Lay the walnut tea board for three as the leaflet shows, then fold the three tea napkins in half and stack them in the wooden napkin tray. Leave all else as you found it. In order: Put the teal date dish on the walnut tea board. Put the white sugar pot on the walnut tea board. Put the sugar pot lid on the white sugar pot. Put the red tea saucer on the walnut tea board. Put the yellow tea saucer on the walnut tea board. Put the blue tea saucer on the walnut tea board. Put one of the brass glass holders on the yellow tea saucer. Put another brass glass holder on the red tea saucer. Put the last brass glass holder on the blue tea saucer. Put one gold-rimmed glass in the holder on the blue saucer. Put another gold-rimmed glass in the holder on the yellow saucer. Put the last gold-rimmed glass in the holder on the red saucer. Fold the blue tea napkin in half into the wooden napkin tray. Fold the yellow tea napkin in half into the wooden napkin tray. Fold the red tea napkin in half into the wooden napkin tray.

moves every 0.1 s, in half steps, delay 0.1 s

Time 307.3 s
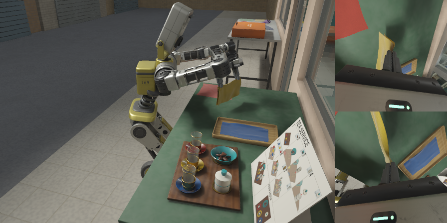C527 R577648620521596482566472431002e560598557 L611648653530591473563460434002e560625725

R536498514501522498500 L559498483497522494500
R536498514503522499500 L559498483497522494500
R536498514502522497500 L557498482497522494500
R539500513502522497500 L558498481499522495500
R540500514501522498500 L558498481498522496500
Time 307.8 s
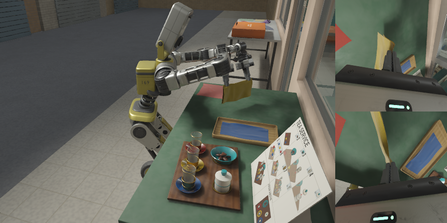C527 R587647624519596479549472417002e562598564 L628648648528589465546455423002e564625716

R540500514501522498500 L556498480498522496500
R537498512502520497500 L552500482500520496500
R535498511502518497500 L546500485500518496500
R527500509499514497500 L535500488499514497500
R519500507499510497500 L526500492499508497500
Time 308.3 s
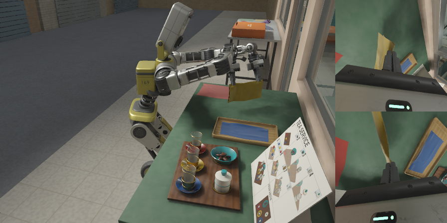C527 R597647628517596477532473409002e563599572 L642647643523588459529453417002e569621701

R510500503501506498500 L514500496501504498500
Re498494503
L500500500
hold
hold
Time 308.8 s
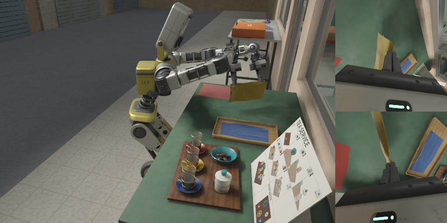C527 R599647628517596477529473408002e563599575 L644647642522588458527453416002e570620695

hold
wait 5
B500500494
B500500482
B500500469
R501500498 L500500496 B499500457
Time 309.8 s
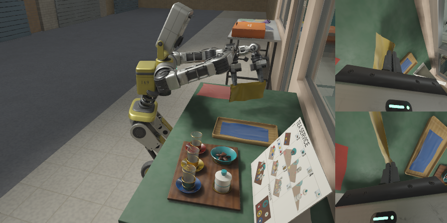C527 R599647626516596476527472408002e561599573 L644647639521588458525453415002e571620693

R501500498 B499500446
R499500497 B499500437
B499500431
L499500497 B499500428
B499500427
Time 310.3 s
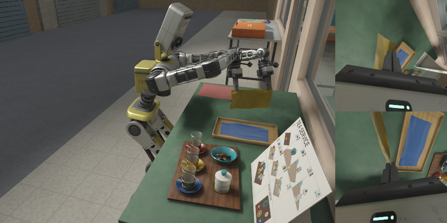C527 R595647600511596473506473404002e547599557 L642648603511588454506453412002e582619673

B500500428
B500500431
B499500437
B499500446
L501498503 B499500456
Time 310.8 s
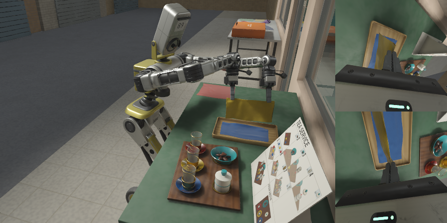C527 R582647571503596472481473406002e524599542 L628648562499588453483454413002e589619644

B500500468
B500500481
R502500501 L501500503
R502500504 L502500504
hold
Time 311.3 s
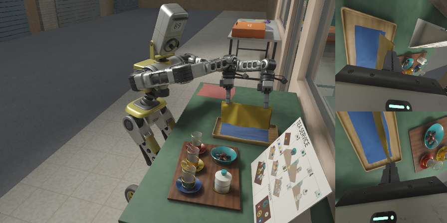C527 R575647561500596471471473408002e514599538 L619647547494588453473454416002e589619633

R500500500
hold
hold
hold
hold
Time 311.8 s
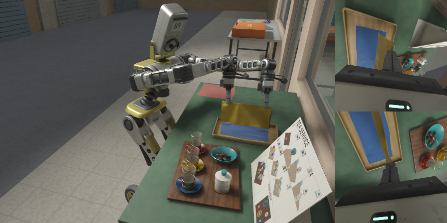C527 R575647562500596471471473408002e515599539 L620647548494588453474453416002e589620634

hold
hold
hold
hold
hold
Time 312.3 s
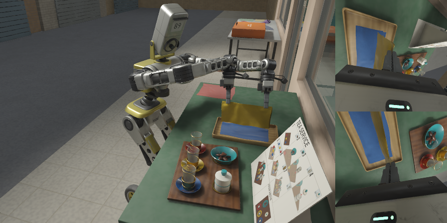C527 R575647562500596471471473408002e514599539 L620647547494588453474453416002e589619634

hold
hold
hold
hold
hold
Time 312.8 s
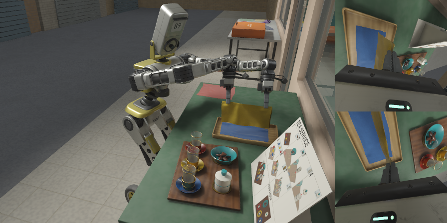C527 R575647562500596471471473408002e514599539 L620647547494588453474453416002e589619634

hold
hold
R500502496 L500500496
R498502492 L498502492498500499500
R496504486 L496504486497500498500
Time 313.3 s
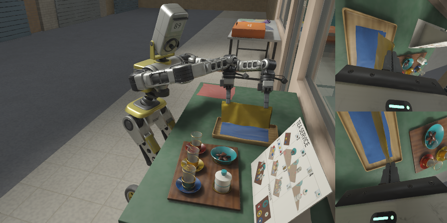C527 R575647562500596471471472408002e514599539 L620647547494588453474453416002e589619633

R497506482 L497506482496500500500
R496508479 L495508476496500500500
R495508476 L494508475494500499500
R495510476 L495510476495498497500
R495512476 L497512477495498497500
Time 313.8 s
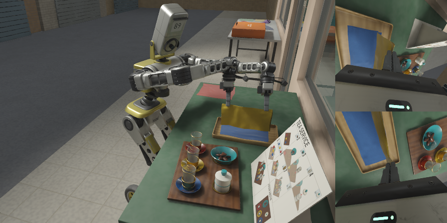C527 R574649556500596471471473408002e512600535 L619649542495586450473450417002e588621631

R496514479 L497514477496498500500
R498516480 L498516480496498500500
R497518485 L497518485497500498500
R497520489 L498522487
R500522496500502500500 L500524496
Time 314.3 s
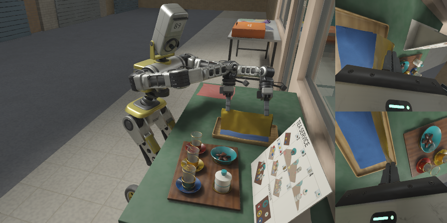C527 R573653551500596471471473408002e510603532 L618653536497584446474447419002e586623628

R502524504 L502524504
R505524512502500501500 L505522512502500501500
R505522515502500501500 L505520515504500500500
R505520515 L504520516505500499500
R504520516502500501500 L506520517504502500500
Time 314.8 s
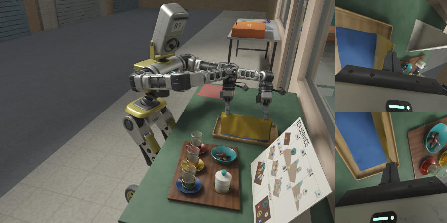C527 R574659552499596472471473408002e512606532 L618659538497585447474448418002e587626629

R506518517 L506520517504502500500
R506518517502502501500 L504520516504500500500
R506518517e508506510 L506518517505500499500
R504518516e510504511 L508518518505500499500
R506518517e511502513 L506518517505500499500
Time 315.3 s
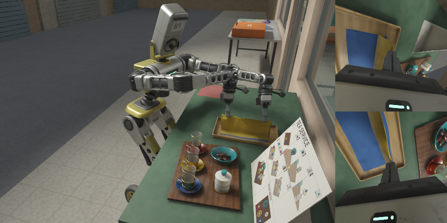C527 R575665557498596473470474408002e515609534 L620665542497587451473452416002e589628632

R507518520502500501500e512506514 L506518517505502499500
R505516519e512510512 L505516519507502500500
R505516519 L505516519
R506516517 L506518517505500499500
R506518517499500502500 L508518518505500499500
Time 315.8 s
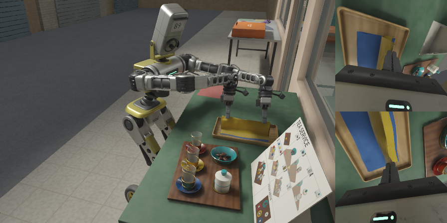C527 R577670562498597474470474408002e518611538 L621669547497590456472457414002e590630635

R506518517 L506518517505500499500
R506518517 L505518519504500500500
R506518517502500501500 L506518517506502501500
R505518519 L506518517507502500500
R505518519502502501500 L504518516505500499500
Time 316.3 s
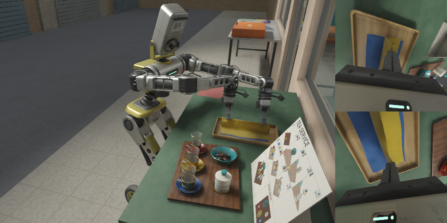C527 R579674567497596474471474408002e521614542 L623675552497592461471462412002e591632637

R506518517 L505518519504500500500
R506518517502500501500 L508518518504500500500
R506518517 L506518517505500499500
R506518517502500501500 L504518516505502499500
R506518517 L506518517504502500500
